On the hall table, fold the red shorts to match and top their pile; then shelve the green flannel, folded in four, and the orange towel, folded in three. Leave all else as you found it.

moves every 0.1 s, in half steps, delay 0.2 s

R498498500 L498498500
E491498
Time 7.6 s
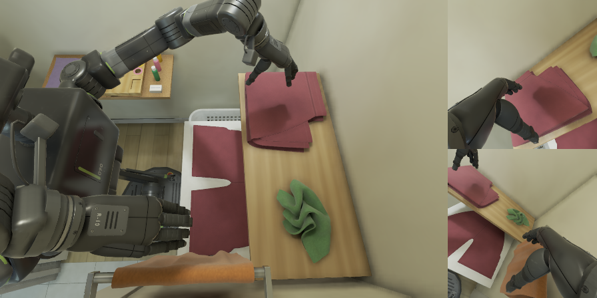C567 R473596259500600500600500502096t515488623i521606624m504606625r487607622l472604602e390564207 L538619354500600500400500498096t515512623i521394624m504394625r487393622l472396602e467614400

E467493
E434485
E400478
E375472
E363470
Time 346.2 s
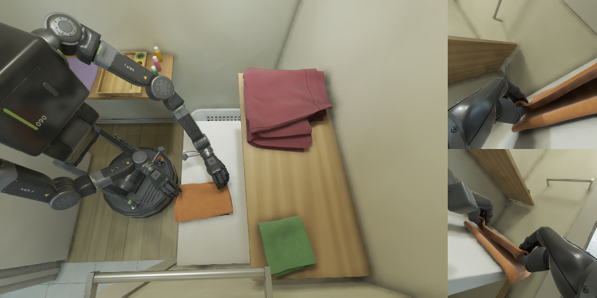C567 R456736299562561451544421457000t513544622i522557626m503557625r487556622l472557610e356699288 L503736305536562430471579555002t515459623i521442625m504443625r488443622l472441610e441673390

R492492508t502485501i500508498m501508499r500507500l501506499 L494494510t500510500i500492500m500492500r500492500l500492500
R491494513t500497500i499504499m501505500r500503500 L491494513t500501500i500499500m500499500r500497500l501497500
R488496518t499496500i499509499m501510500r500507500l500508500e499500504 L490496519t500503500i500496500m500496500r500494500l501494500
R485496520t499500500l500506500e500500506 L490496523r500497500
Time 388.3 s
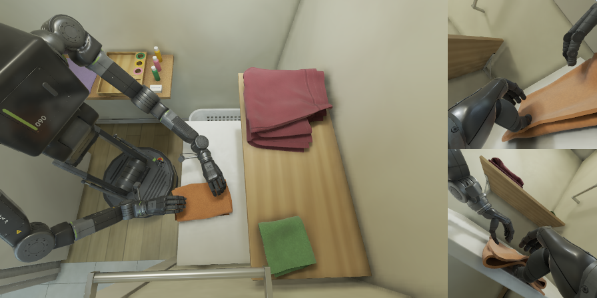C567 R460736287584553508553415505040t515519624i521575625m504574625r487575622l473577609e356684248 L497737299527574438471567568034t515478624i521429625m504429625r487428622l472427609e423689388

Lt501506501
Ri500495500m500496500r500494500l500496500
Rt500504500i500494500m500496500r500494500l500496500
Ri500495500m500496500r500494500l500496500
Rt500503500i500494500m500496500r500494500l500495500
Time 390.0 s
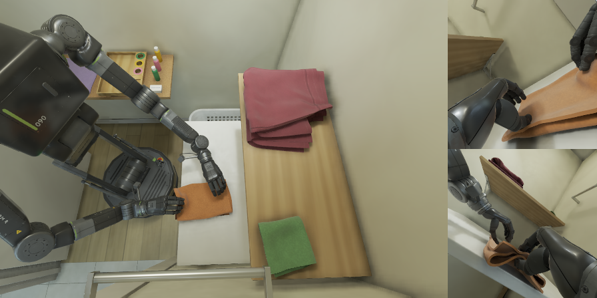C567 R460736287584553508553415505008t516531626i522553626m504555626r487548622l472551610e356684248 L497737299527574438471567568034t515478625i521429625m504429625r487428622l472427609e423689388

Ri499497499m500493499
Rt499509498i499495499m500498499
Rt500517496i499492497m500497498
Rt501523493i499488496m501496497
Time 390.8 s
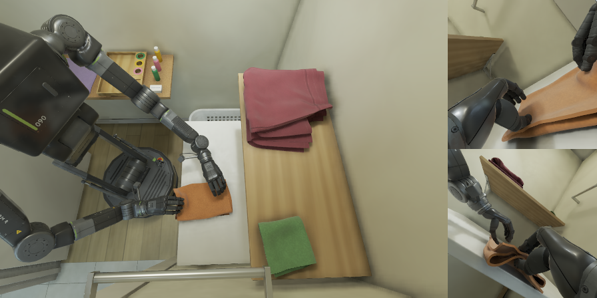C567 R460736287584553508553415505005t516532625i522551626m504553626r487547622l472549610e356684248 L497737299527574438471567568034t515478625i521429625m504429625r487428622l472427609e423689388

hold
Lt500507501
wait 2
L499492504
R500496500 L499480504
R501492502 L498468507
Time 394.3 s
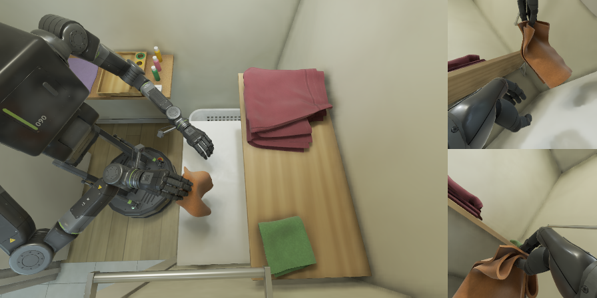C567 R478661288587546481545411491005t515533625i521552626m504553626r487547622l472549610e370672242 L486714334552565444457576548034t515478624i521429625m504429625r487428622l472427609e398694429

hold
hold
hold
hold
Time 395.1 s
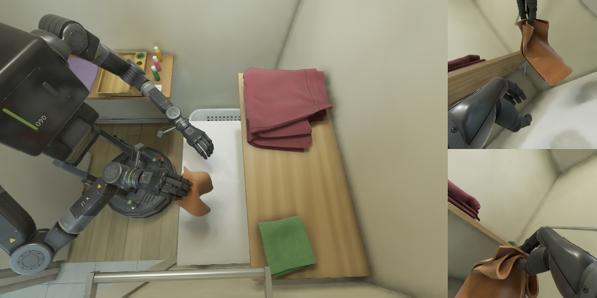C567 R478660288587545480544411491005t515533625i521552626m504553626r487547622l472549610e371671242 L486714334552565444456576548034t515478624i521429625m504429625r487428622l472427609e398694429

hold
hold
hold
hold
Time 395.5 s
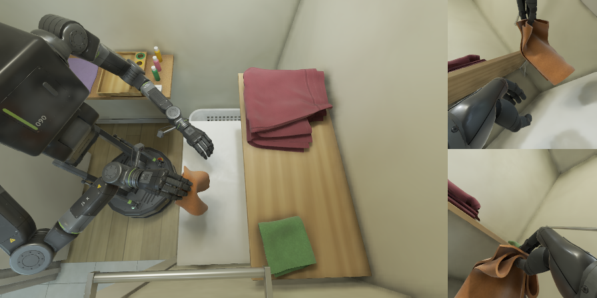C567 R478660288587545480544411491005t515533625i521552626m504553626r487547622l472549610e371671242 L486714334552565444456576548034t515478624i521429625m504429625r487428622l472427609e398694429

hold
hold
hold
hold
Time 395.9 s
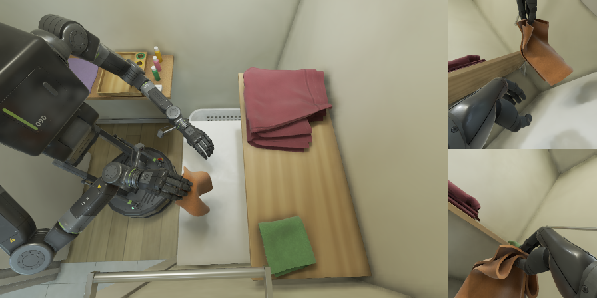C567 R478660288587545480544411491005t515533625i521552626m504553626r487547622l472549610e371671242 L486714334552565444456576548034t515478624i521429625m504429625r487428622l472427609e398694429

hold
hold
hold
hold
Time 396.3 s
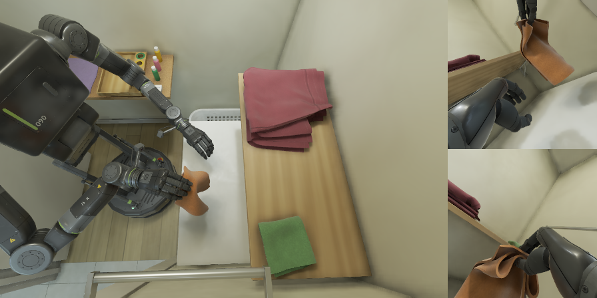C567 R478660288587545480544411491005t515533625i521552626m504553626r487547622l472549610e371671242 L486714334552565444456576548034t515478624i521429625m504429625r487428622l472427609e398694429

hold
hold
hold
hold
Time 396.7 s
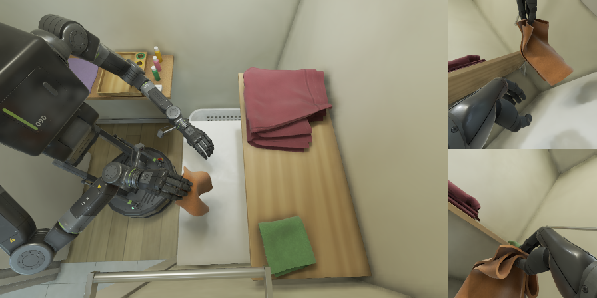C567 R478660288587545480544411491005t515533625i521552626m504553626r487547622l472549610e371671242 L486714334552565444456576548034t515478624i521429625m504429625r487428622l472427609e398694429

hold
hold
hold
hold
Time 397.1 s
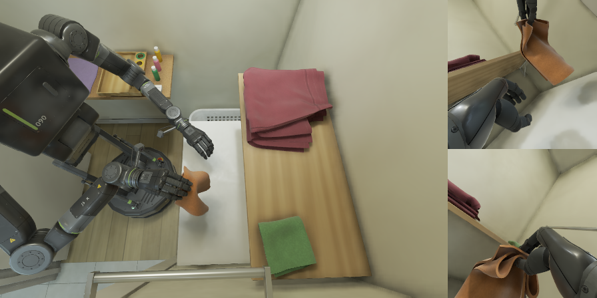C567 R478660288587545480544411491005t515533625i521552626m504553626r487547622l472549610e371671242 L486714334552565444456576548034t515478624i521429625m504429625r487428622l472427609e398694429

hold
hold
hold
hold
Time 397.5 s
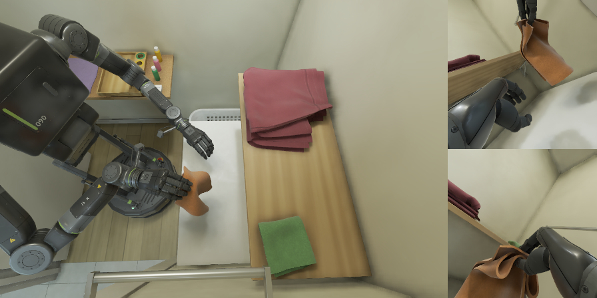C567 R478660288587545480544411491005t515533625i521552626m504553626r487547622l472549610e371671242 L486714334552565444456576548034t515478624i521429625m504429625r487428622l472427609e398694429

hold
hold
hold
hold
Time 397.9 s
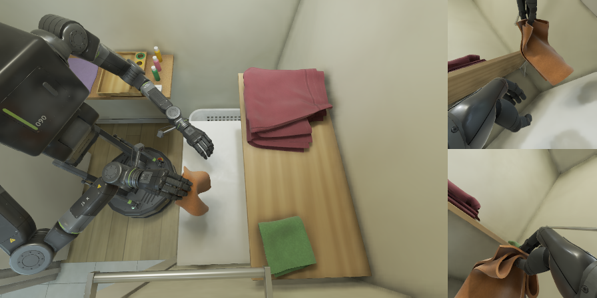C567 R478660288587545480544411491005t515533625i521552626m504553626r487547622l472549610e371671242 L486714334552565444456576548034t515478624i521429625m504429625r487428622l472427609e398694429

hold
R499472496502502499500 L498496501498498499500
R498448494501506498500 L496492501497496497500
R496430493501508496500 L494492502
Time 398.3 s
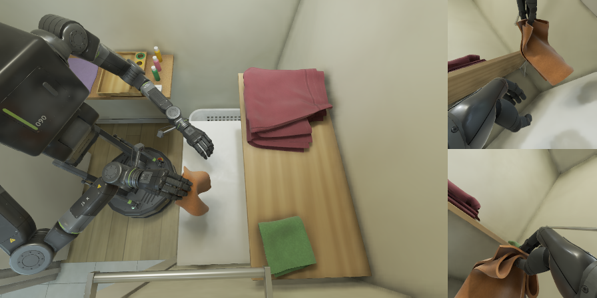C567 R478660288587545480544411491005t515533625i521552626m504553626r487547622l472549610e371671242 L486714334552564444457576548034t515478624i521429625m504429625r487428622l472427609e398694429

R494430493499510496500e527480499 L494494502499498498500
R496430493499510496500e529476501 L497496503
R497432495499510496500e530478503 L497496503498496501500
R496432493499510496500e526480504 L496496501
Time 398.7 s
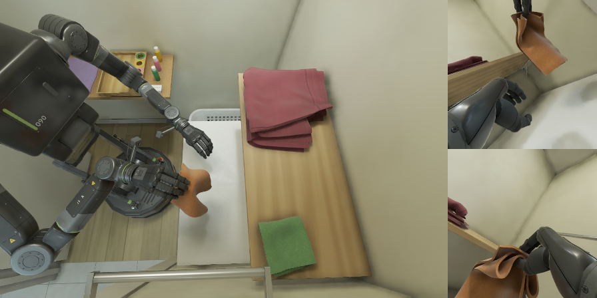C567 R477647286587543475541410488005t515533625i521552626m504553626r487547622l472549610e375668242 L485713334554563444457578546034t515478624i521429625m504429625r487428622l472427609e395695427

R496432493499508496500e525478502 L494498500499498498500
R496430491498506494500e525472500
R495434489499504496500 L496498501
R493432487499504496500 L499496502
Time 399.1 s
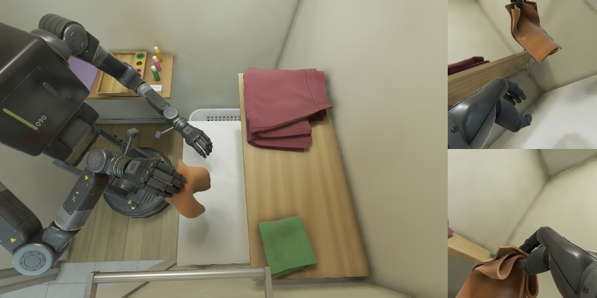C567 R477633284586541469538409486005t515533625i521552626m504553626r487547622l472549610e380664242 L484713334555562444456578544034t515478624i521429625m504429625r487428622l472427609e393696426

R493432489498502494500 L497498503
R493432487497504495500e517468494 L496498501498498501500
R492434486e516464492 L496496501
R492432486499504496500e516462492
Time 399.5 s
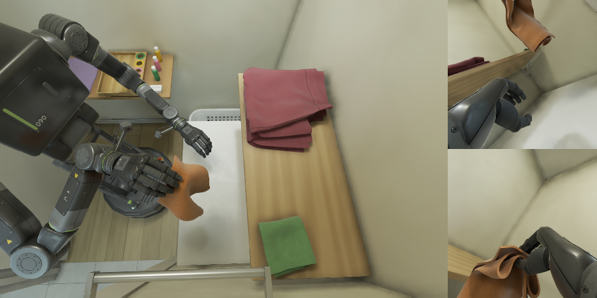C567 R476620282587538467535407486005t515533625i521552626m504553627r487547622l472549610e384658241 L484713335555562444456578544034t515478624i521429625m504429625r487428622l472427609e392696426

R492434486499504496500 L496498501
R492434486499504496500
R492434484499502496500 L496498501499500498500
R489434482498502494500
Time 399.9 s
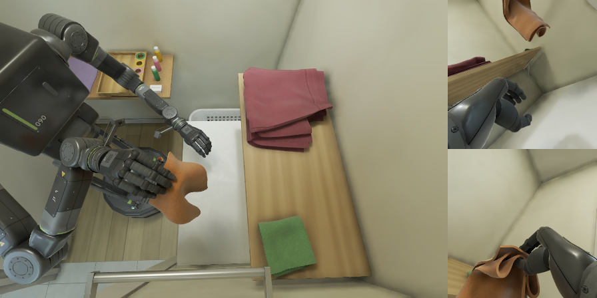C567 R475607279586536464533407486005t515533625i521552626m504553627r487547622l472549610e387651240 L484713335555562444456579543034t515478624i521429625m504429625r487428622l472427609e391696426

R489434480498504494500e510460489 Le498502501
R491440482 L498498501500498500500
R492448486499502498500
R494462491499502498500
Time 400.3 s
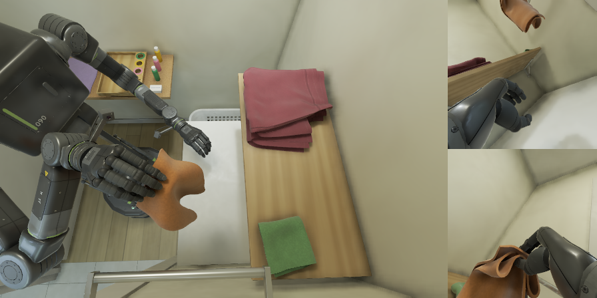C567 R473592275587533462530405486005t515533625i521552626m504553627r487547622l472549610e390642238 L484712335556561445456579543034t515478624i521429625m504429625r487428622l472427609e390697425

R494472493
R497484497
R498492499499500498500
hold
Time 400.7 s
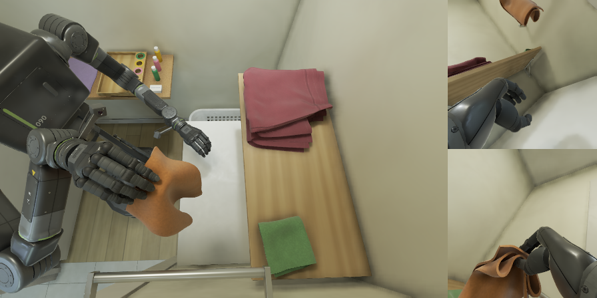C567 R473587273586532461529405486005t515533625i521552626m504553627r487547622l472549610e391639238 L483713335556561445456579543034t515478624i521429625m504429625r487428622l472427609e390697425

hold
hold
hold
hold
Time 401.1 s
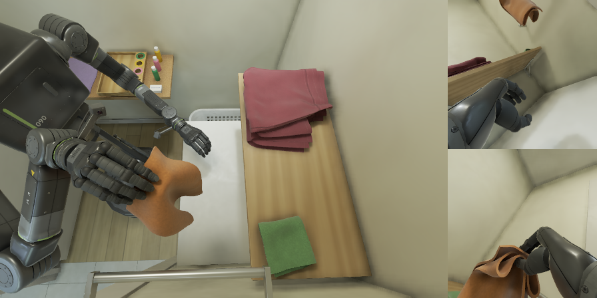C567 R473587273587531461528405487005t515533625i521552626m504553627r487547622l472549610e391639238 L483713335556561445456579543034t515478624i521429625m504429625r487428622l472427609e390697425

Re505516511
Re514544531
Re519566549 L498498501
R498498501e522572562
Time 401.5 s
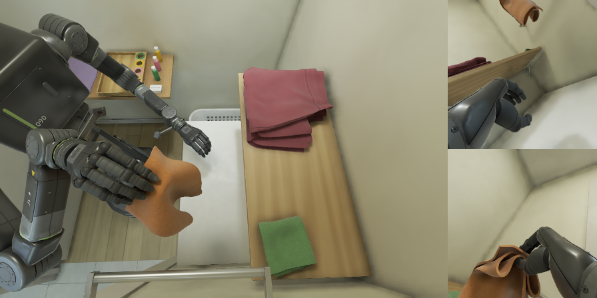C567 R473587273587531461528405487005t515533625i521552626m504553627r487547622l472549610e391640238 L483712335556561445456579543034t515478624i521429625m504429625r487428622l472427609e390697425

Re522568571
Re520566577
Re519558582
Re515544573
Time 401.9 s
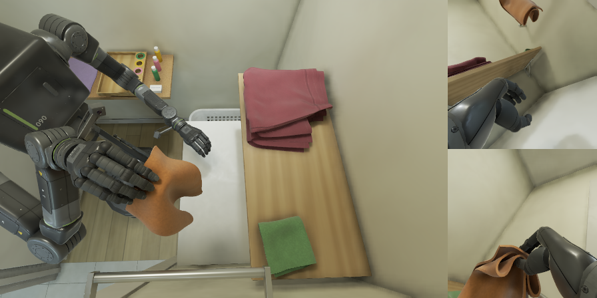C567 R473587273587532461529405487005t515533625i521552626m504553627r487547622l472549610e396653250 L483713335556561445456579543034t515478624i521429625m504429625r487428622l472427609e390697425

hold
hold
hold
hold
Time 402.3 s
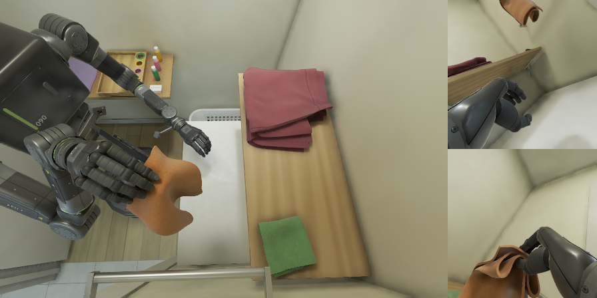C567 R473586274587531461528405487005t515533625i521552626m504553627r487547622l472549610e398662263 L483712335556561445456579543034t515478624i521429625m504429625r487428622l472427609e390697425

hold
R498498499
hold
hold
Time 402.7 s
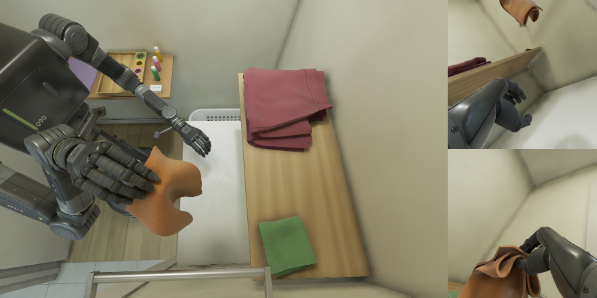C567 R473587273587531461528405487005t514533625i521552626m504553627r487547622l472549610e398662263 L483712335556561445456579543034t515478624i521429625m504429625r487428622l472427609e390697425

B501500502
B509500511
B523500526
B538500542
B548501553
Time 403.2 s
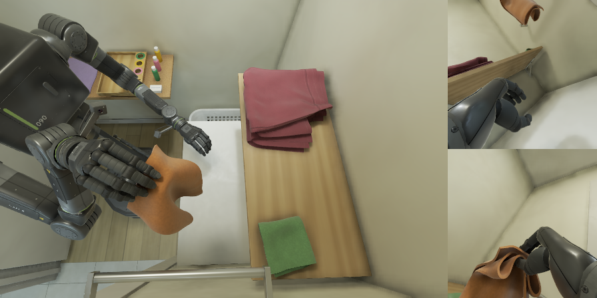C567 R474586275588531463528405487005t515533625i521552626m504553627r487547622l472549610e400662263 L485712337558561446456579542034t515478624i521429625m504429625r487428622l472427609e390697425

B551501557
B549501555
B540501546
B528501532
